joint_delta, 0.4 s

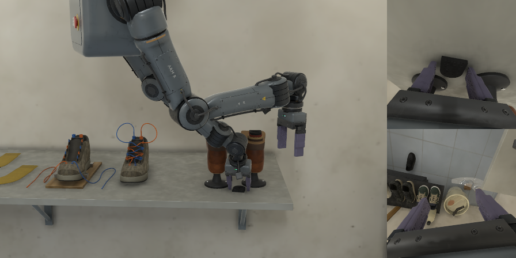R joints 21 -5 -1 83 -18 -105 20, 541 -183 254, 0 0 -100, 0 100 0, 94. L joints 28 -1 -48 34 9 -60 93, 526 158 18, 23 35 -91, -84 54 0, 61. Torso joints 647. Base. Camera -279 -1551 672, 33 92 -22, 94 -34 0

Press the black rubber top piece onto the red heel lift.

L500500500500500500500472
